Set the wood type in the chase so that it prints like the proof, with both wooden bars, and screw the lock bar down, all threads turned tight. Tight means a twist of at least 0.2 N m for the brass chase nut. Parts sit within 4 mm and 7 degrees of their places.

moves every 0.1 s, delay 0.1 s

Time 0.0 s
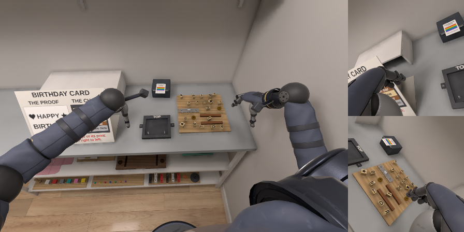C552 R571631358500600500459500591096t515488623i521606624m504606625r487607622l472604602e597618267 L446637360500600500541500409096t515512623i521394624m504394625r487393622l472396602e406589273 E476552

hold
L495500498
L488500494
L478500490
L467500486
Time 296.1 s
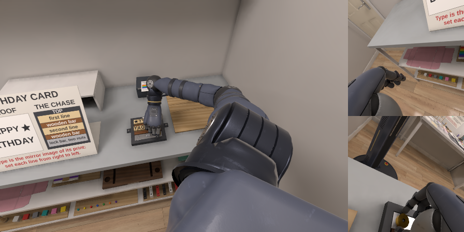C548 R481655364500600500494500400012t515527624i515565626m507544574r490540566l479539560e545592351 L351638249500600500587500451096t515512623i521394624m504394625r487393622l472396602e396583159 E440548

Rt500501500i500497499
Rt500505499i501493498m500500499r500500499l500500499
Rt500507498i501491497m500500497r500500497l500500497
Rt501507498l501500497
Rt501507498i501490497m500500497r500500497
R500500500500512500500m500500497r500500497l501501498
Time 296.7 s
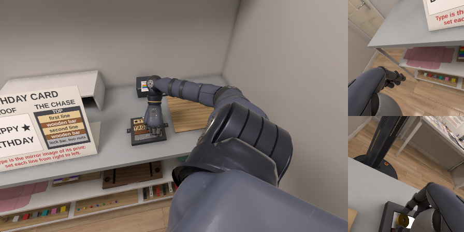C548 R481655364500600500494500400011t515528624i515564625m507544571r490540563l479539557e545592351 L351638249500600500587500451096t515512623i521394624m504394625r487393622l472396602e396583160 E440548

R500500500500534500500i501491498m500500497l500500498
R500499501501548500500m500500497r500500497l500500498
R500499501500552500500m500500497l500500498
R500500501500552500500
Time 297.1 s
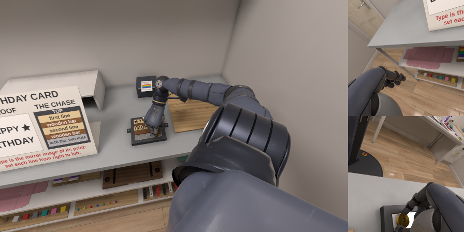C548 R481655363501600500444501417010t515529624i515564626m507544568r490540560l479539554e559587348 L350638249500600500587500451096t515512623i521394624m504394625r487393622l472396602e396583160 E440548

R500500502501551500500t500506499m500500497r500501498l500501498
R500500502501549500500e532484485
R500500502501545501500
R500501502500541501500r500501499l500501499e521514474
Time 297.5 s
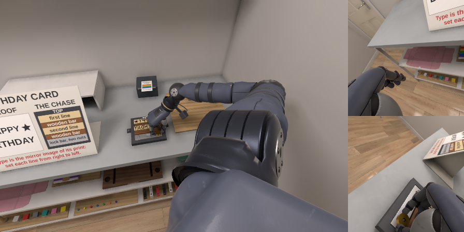C548 R481654363501600500402501479010t516530624i515565626m507544564r490541558l478540552e574580342 L351639249500600500587500451096t515512623i521394624m504394625r487393622l472396602e397583160 E440548

R501501502500540500500e515543459
R501500502501542500500e507553453
R501500502501545500500t499505499r499501499
R502501502501549499500
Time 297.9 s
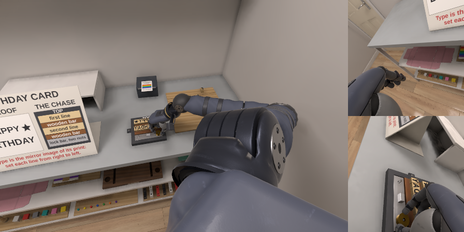C548 R481654363500600499409500541010t516530624i515565626m507544564r490542557l478541552e577600323 L351639249500600500587500451096t515512623i521394624m504394625r487393622l472396602e396583160 E440548

R502501502501552499500
R502501502501554499500
R502500501500549499500
R502500500500529499500
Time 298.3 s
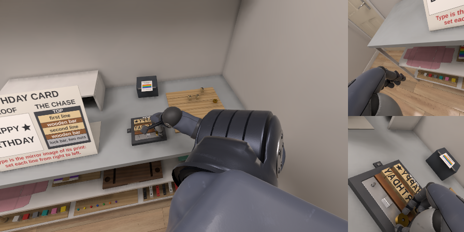C548 R481654364499600500464500593010t517529624i515564626m507544564r490542556l478541551e560623305 L351639249500600500587500451096t515512623i521394624m504394625r487393622l472396602e397583160 E440548

Rt497506498i502490497r500501500
hold
hold
R501500500500500500500
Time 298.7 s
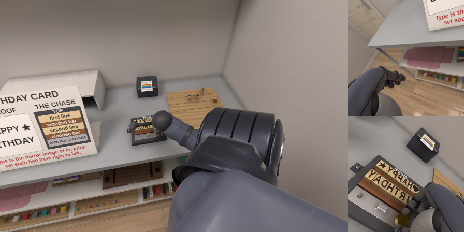C548 R481654364499600500480500598010t516528624i516563626m507544564r490543557l478541551e557625303 L351639249500600500587500451096t515512623i521394624m504394625r487393622l472396602e397583159 E440548

hold
hold
hold
R501500500500500500500
hold
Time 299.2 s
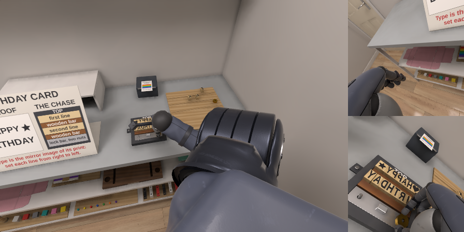C548 R480654364498600500482499598011t516528624i516563625m507544564r490543557l478541551e556625303 L351639249500600500587500451096t515512623i521394624m504394625r487393622l472396602e397583159 E440548

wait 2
Ri500493498
Rt499503499i500497499
Rt500499500i500501500
Rt500498500i500502500
Rt500497500i500503500
hold
R500500500500499500500
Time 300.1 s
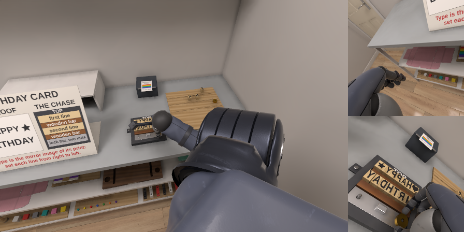C548 R481654364498600500482499598015t516525624i516566625m507544564r490543557l478541551e556625303 L350638249500600500587500451096t515512623i521394624m504394625r487393622l472396602e396583160 E440548

R500500500500483498500t500501500i500502500m500499504r500499502l500499501
R501500499500462498500t499501500m500500506r500500504l501497503
R502500499500451500500i499501500m499500506r500499504l501498505
R502500500499448501500i499501500m499500505l500500504
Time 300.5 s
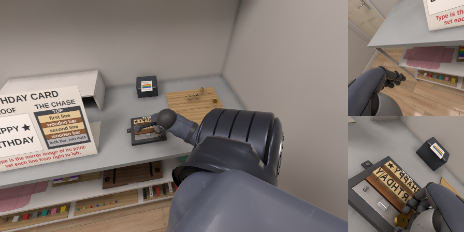C548 R481655364501600500447500585016t516525624i516568625m507544569r490542560l479539554e570614312 L351639249500600500587500451096t515512623i521394624m504394625r487393622l472396602e397583160 E440548

R501500500499450501500r500500502l500500503
R499500499499453501500m500500502r500500502
R499500499499456501500r500500502l501500502
R500499500500459501500i500499500e492459538
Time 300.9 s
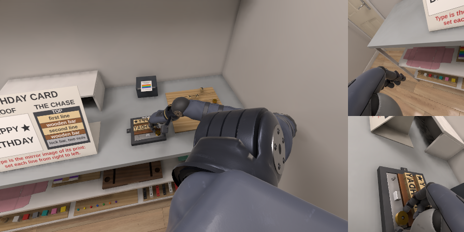C548 R481655363501600500403501526016t515525624i515569626m506543573r490542563l478539557e577588334 L350638249500600500587500451096t515512623i521394624m504394625r487393622l472396602e396583159 E440548

R500499501500461501500m500500501r500500502
R500499501500459501500l500500501e480495520
R500499501499455501500r500499501
R499499500499452500500r500499501
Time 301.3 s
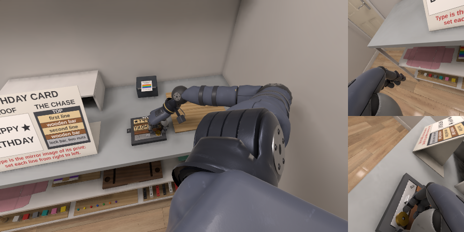C548 R481655364501600501404501472016t515525624i515569626m506543573r490542564l479539559e572583342 L350638249500600500587500451096t515512623i521394624m504394625r487393622l472396602e396583160 E440548

R499499500500450500500
R500500500500449500500m500500501r500499501
R500500500500449500500
R500500500500449500500
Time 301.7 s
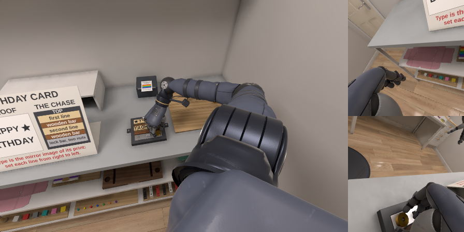C548 R481655364500600501449500414016t515525624i515569626m506543574r490541565l478539559e556588348 L351638249500600500587500451096t515512623i521394624m504394625r487393622l472396602e396583159 E440548

R500500500500449499500
R500500500500463499500
R500499500500484499500
R501500500
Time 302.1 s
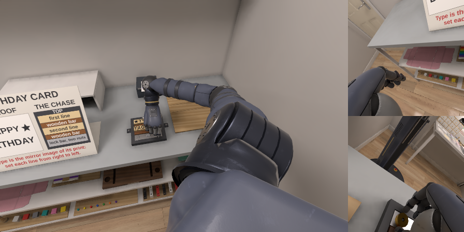C548 R481654364499600500519500402016t515525624i515569626m506543574r490540566l478539559e540593352 L351639249500600500587500451096t515512623i521394624m504394625r487393622l472396602e397583159 E440548

hold
Ri500498500
Rt500504501i500494500
hold
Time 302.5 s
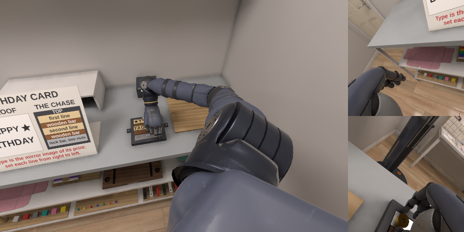C548 R481655364500600500520500402015t515525624i515568626m506543574r490540566l478539559e539593352 L350638249500600500587500451096t515512623i521394624m504394625r487393622l472396602e396583159 E440548

R500500499t500505500i500494500
Rt500502499i500497499
Rt500507498i501493498m500501499r500500499l500500499
Rt500510497i501491497m500500497r500500497l501500497
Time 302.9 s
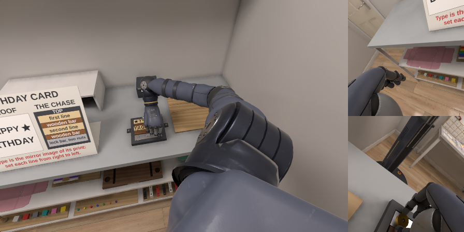C548 R481655364500600500520500402011t515527625i515564626m506543574r490540566l478539559e540593352 L350638249500600500587500451096t515512623i521394624m504394625r487393622l472396602e396583159 E440548

R500500500500513500500
R500500500500535500500m500500497r500500497l501501497
R500500500500548500500m500500497r500500497
R500500500500551500500t501507498i501492498m500500497l500500498
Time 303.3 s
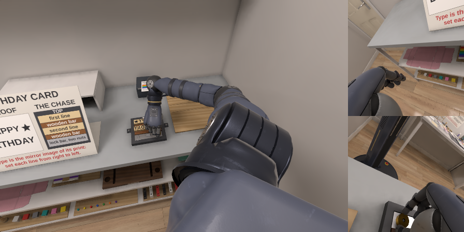C548 R481655364500600500485500401010t515529624i515564625m506544571r490540562l479540556e545592351 L351639249500600500587500451096t515512623i521394624m504394625r487393622l472396602e396583160 E440548

R500500501500552500500t502506499i501493498m500500497r500500497l500500498
R500499501500552500500t502507499i501492498m500500497r500501498
R500499501501550500500t501507499i501491498m500500497r500501498l500501498
R500500501501547501500m500500497r500501498
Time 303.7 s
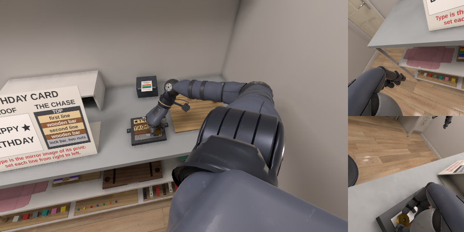C548 R481655363501600499419501442009t516530624i515565626m507544567r490540559l479540553e563585347 L351639249500600500587500451096t515512623i521394624m504394625r487393622l472396602e396583160 E440548

R501501502501544501500m500501498r500501498
R501501502501541500500l500501499e520500483
R500500501500538500500e517521474
R501501501500539500500t500505498m500500499r499501499e513538465
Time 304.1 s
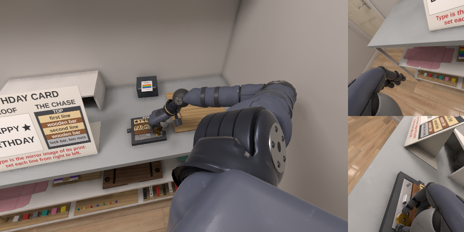C548 R481655363500600499401500510009t515530624i516565626m507544564r490542557l478541552e577583338 L351639249500600500587500451096t515512623i521394624m504394625r487393622l472396602e397583160 E440548

R502501502501542499500t501504499i501491498
R501500501501545499500t501505499i501490497r500501500
R501500500501548500500
R501500500500544500500t502506499
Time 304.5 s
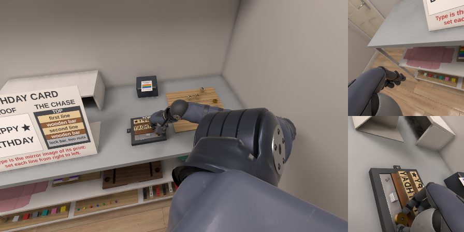C548 R481654364499600500429500571010t514530624i516565626m507544563r490542557l478542552e575606318 L351638249500600500587500451096t515512623i521394624m504394625r487393622l472396602e396583159 E440548

R501500499500526499500
Rt504507498
hold
hold
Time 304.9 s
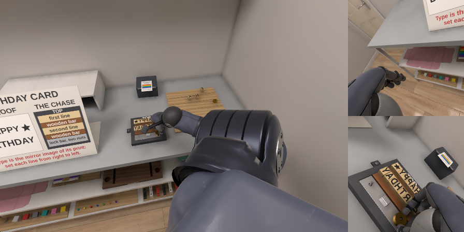C548 R481654364500600500447500585009t514530624i515564625m507544563r490543557l478542552e569613313 L350638249500600500587500451096t515512623i521394624m504394625r487393622l472396602e396583159 E440548

R499501498t502504499i501494499
Rt500501500i500499500
Rt500499500i500501500
Rt500497500i500502500
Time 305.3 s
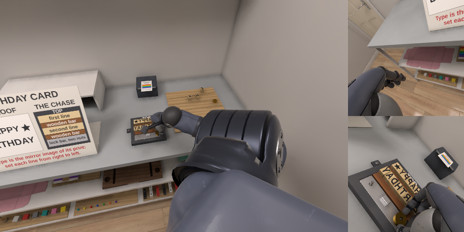C548 R481654364500600500447500585010t514530624i515566626m507544563r490543557l478542552e569613313 L351638249500600500587500451096t515512623i521394624m504394625r487393622l472396602e396583160 E440548

Rt500496500i500503500
hold
hold
hold
R500500500500495500500
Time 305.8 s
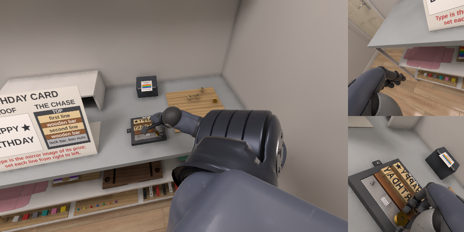C548 R481654364500600500447500585016t514526624i515569626m507544563r490543557l478542552e569613313 L351638249500600500587500451096t515512623i521394624m504394625r487393622l472396602e396583160 E440548

R500500500500478500500
R501500500500463500500
R501501501500458500500m500500501r500500501l500500501
R500500501499458501500m500499503r500500502
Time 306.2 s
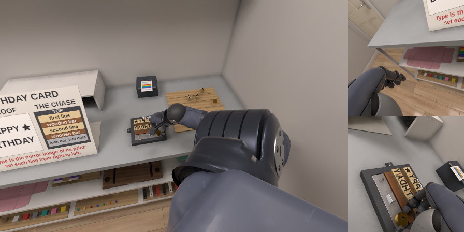C548 R481655363501600500419500558016t514526624i515569626m507544563r490543557l478542552e577597326 L350638249500600500587500451096t515512623i521394624m504394625r487393622l472396602e396583160 E440548

R500500500499460501500e500443544
R500500500500464501500i500500499r500499501l500499501
R500500501500477501500
R500500502500491500500
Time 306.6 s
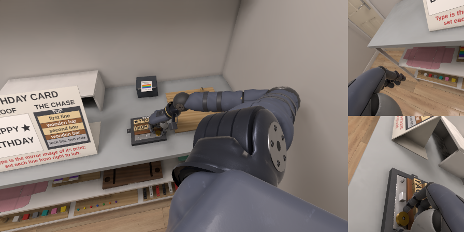C548 R481655364500600501400500506015t514526624i515569625m507543566r490542559l478541553e575578340 L351639249500600500587500451096t515512623i521394624m504394625r487393622l472396602e397583159 E440548

Rt501499500m500500503r500500502l501499502
Rm500500505r500498503l501498503
Rm500500506r500498503l501499503
Rm500500502r500499503l501499502
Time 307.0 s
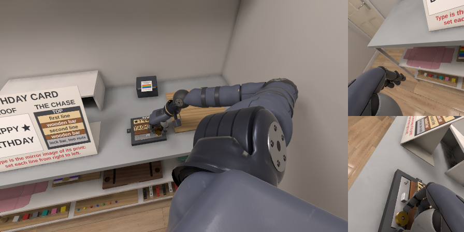C548 R481655364500600500400500502016t515525624i515569625m507543570r490540562l478539556e575578341 L350639249500600500587500451096t515512623i521394624m504394625r487393622l472396602e396584160 E440548

Rm500500502l500500502
R499500499m500500502r500500502l500500502
R498500499r500500502
Rl500500502
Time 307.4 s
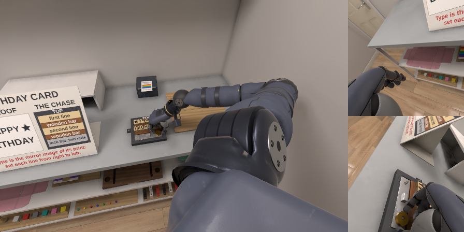C548 R481655364500600500400500502016t515525624i515569625m507543573r490540564l479539558e575578341 L351639249500600500587500451096t515512623i521394624m504394625r487393622l472396602e396583160 E440548

hold
Rr500500501
hold
Rt500501500m499501501
Rt500504500i500497500
hold
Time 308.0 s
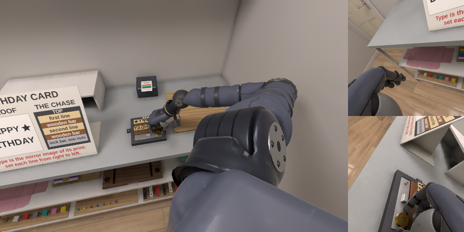C548 R481655364500600500400500502015t515526624i515569625m506543574r490540566l478539560e575578341 L351639249500600500587500451096t515512623i521394624m504394625r487393622l472396602e396583160 E440548

Rt500504500
Rt500503500i500497500
Rt500498500i500497500
Ri500497500
Rt501503500i500499500
Rt501508499i501495499m500500498r500501498l501500498
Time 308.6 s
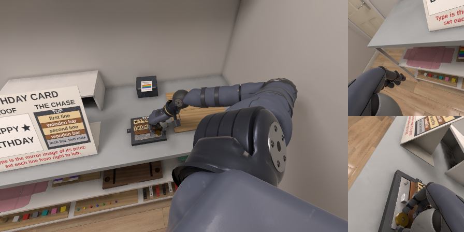C548 R481655364500600500400500502013t515527624i515566625m506544574r490540566l478539560e575578341 L351639249500600500587500451096t515512623i521394624m504394625r487393622l472396602e396583160 E440548

Rt501512497i501491497m500500497r500500497
Rt501511497i501490497m500500497r500500497l501500497
Rt501511497i501490497m500500497r500500497
Rm500500497r500500497l501500497
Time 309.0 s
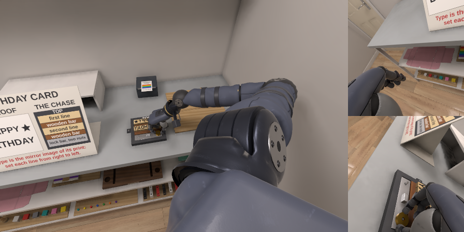C548 R481655364500600500400500502009t515530624i516565625m506544571r490540563l479539557e574578341 L350639249500600500587500451096t515512623i521394624m504394625r487393622l472396602e396583159 E440548

Rm500500497r500500497
Rm500500497r500500497l500500498
Rt502513497i502488497m500500497r500500497l500500498
R500501499t503525491i504477491m500500497r499501498l500501499
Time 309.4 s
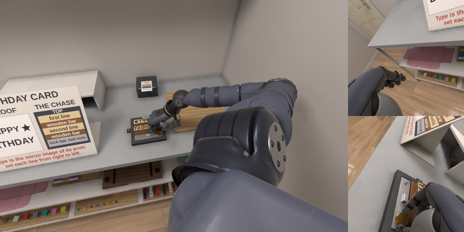C548 R481655364500600500400500502009t515530624i516565625m506544567r491540559l479539554e575578341 L350639249500600500587500451096t515512623i521394624m504394625r487393622l472396602e396583159 E440548

R500502499t505538482i506465482m500501498l500501499
Rt506540480i506463480m500501498l500501499
Rr500501499
Rm500500498l500501499
Rr500501499l500501499
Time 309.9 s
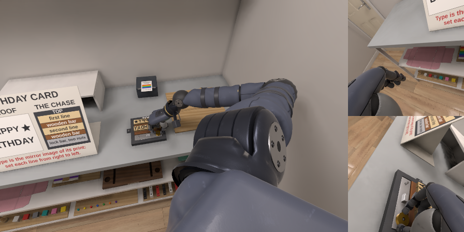C548 R481655364500600500400500502008t513531624i516563624m506545563r490541557l478541552e574578341 L350639249500600500587500451096t515512623i521394624m504394625r487393622l472396602e396584160 E440548

R499501500500507500500r500501499l500501499
R499501500500515500500
R500501500500518500500
R500501501500519500500t510539480r500501499
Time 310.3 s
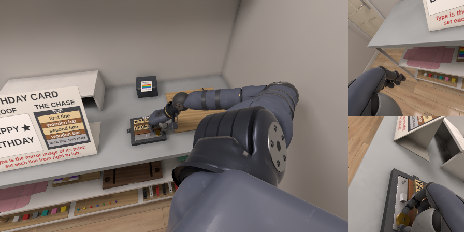C548 R481655364500600500401500516008t511531624i517563624m506545563r490542557l478542551e576580340 L350639249500600500587500451096t515512623i521394624m504394625r487393622l472396602e396584160 E440548

R500501501500519500500
R500501501500519500500t513539480
R500501502500519500500
R500501502500519500500t515539480
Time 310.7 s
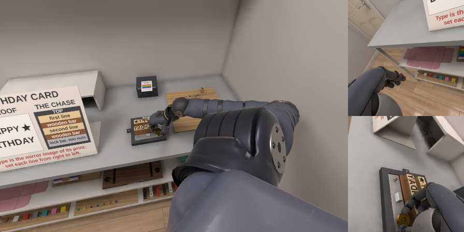C548 R481655363500600500411500546007t509532623i517563625m506545563r490543556l478542551e578593329 L350639249500600500587500451096t515512623i521394624m504394625r487393622l472396602e396584160 E440548

R500501501500513500500
R500501501501506500500
Rt516540479
hold
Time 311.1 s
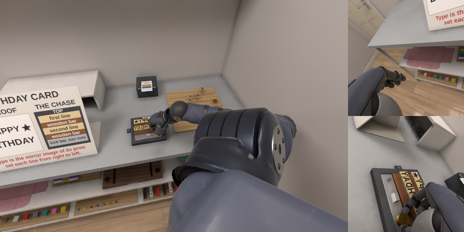C548 R481655363499600500417499556007t509532623i517563625m506545563r490543556l478542551e577598325 L350639249500600500587500451096t515512623i521394624m504394625r487393622l472396602e396584160 E440548

hold
R500501502500506499500
R500501501500513500500t517540478i505464481
R500501501500516500500
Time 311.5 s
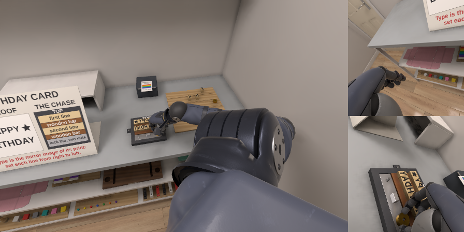C548 R481655364500600500422500563007t510532623i517563625m506545563r490543556l478542551e576601322 L351639249500600500587500451096t515512623i521394624m504394625r487393622l472396602e396584160 E440548

R500501501500516500500
R500501501500511500500t518540478
hold
hold
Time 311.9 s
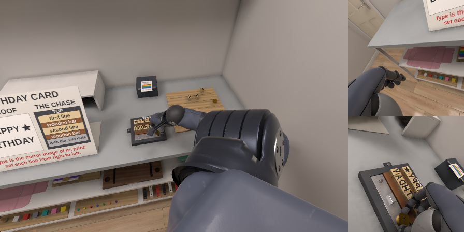C548 R481655364500600500432499574008t510531623i518563625m506545563r490543556l478542551e574607318 L351639249500600500587500451096t515512623i521394624m504394625r487393622l472396602e396584160 E440548

R500501501500506500500
R500501501500511500500t519541478i505465482
R500501501499512500500
R500501501499512499500
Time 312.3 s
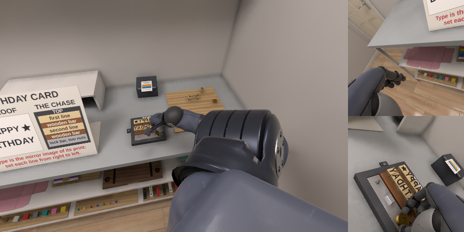C548 R480655364499600500439499580008t510531623i517563625m506545563r490543556l478542551e572609316 L350639249500600500587500451096t515512623i521394624m504394625r487393622l472396602e396584160 E440548

R501501501500508499500
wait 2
Rt515532487i503471487
Rt506512497i500490497
Rt500499500i500501500
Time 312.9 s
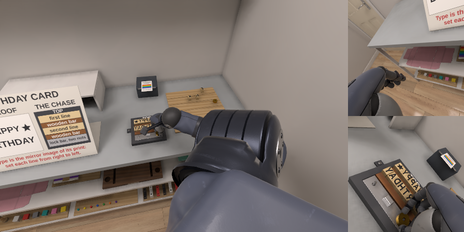C548 R481655364500600500446500584008t510531624i518563625m506545563r490543556l478542551e570612314 L351639249500600500587500451096t515512623i521394624m504394625r487393622l472396602e396584160 E440548

Rt500498500i499502500
Rt501497500i500504500
hold
R501501501
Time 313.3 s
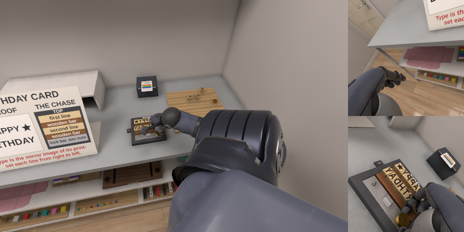C548 R481655364500600500447500585012t509528624i518565624m506545563r490543556l478542551e570613314 L351639249500600500587500451096t515512623i521394624m504394625r487393622l472396602e397584160 E440548

R501499500i499504501
R501496499
R501493500
R500492500
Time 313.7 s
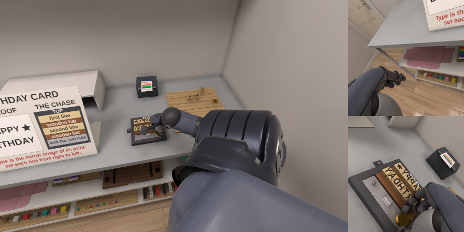C548 R481654363500600500447500585015t510527624i517569625m506545563r490543556l478542551e570612314 L351639249500600500587500451096t515512623i521394624m504394625r487393622l472396602e396584160 E440548

R500495499t501497500i499499500m500499503r500499502l500499501
Rt503498500i498498500m500499506r500499504l501497503
Rt504499500m500500506r500497505l501498505
Ri499500500m500500506r500499506
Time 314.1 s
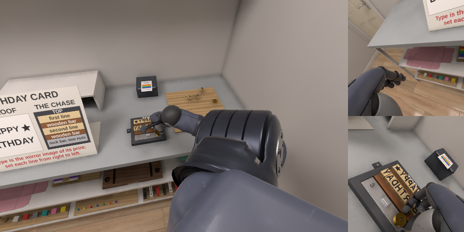C548 R481652363500600500447500585015t512525624i516567625m506544567r490541559l479539553e570612315 L351639249500600500587500451096t515512623i521394624m504394625r487393622l472396602e396583160 E440548

R500499501t502496500i499505500m500500505
R501493502m500499504r500501503l500500502
R505488504500502500500i500503500m500500502r500500502
R515488510500508500500m500500502r500500502l500500502
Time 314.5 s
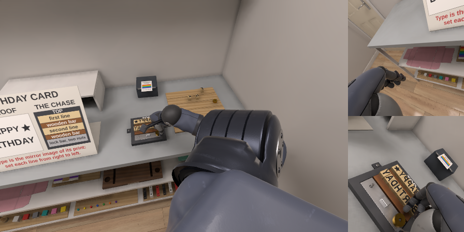C548 R481650364500600500447500585021t514522624i515572625m506543573r490541564l479539557e570611315 L351639249500600500587500451096t515512623i521394624m504394625r487393622l472396602e396583159 E440548

R526489518500513500500l500500502
R535490525500518500500t501500501
R539491530500523500500
R541493531500526500500e501502496
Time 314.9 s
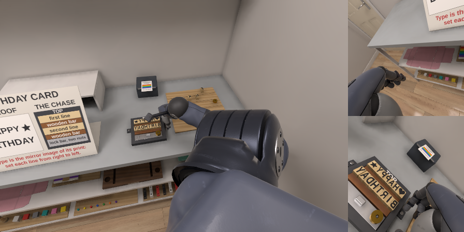C548 R494646373500600500468500595022t515521624i515572625m506543574r490541566l478539559e573611312 L350639249500600500587500451096t515512623i521394624m504394625r487393622l472396602e396584160 E440548

R541494531500527499500
R542495531500528499500
R541496532501529499500
R542498532500530499500
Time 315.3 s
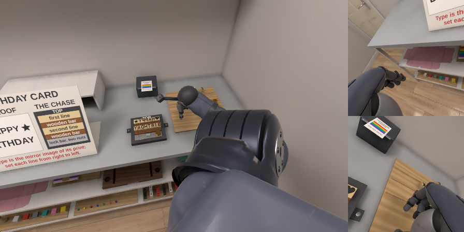C548 R512643387499600500510501600021t515521625i515572625m506543574r490541566l478539559e570613312 L351638249500600500587500451096t515512623i521394624m504394625r487393622l472396602e396583159 E440548

R542498531500530500500e489502512
R541499531501530499500e489499516
R541500532501529499500e487498519
R542502532500528499500e486497520
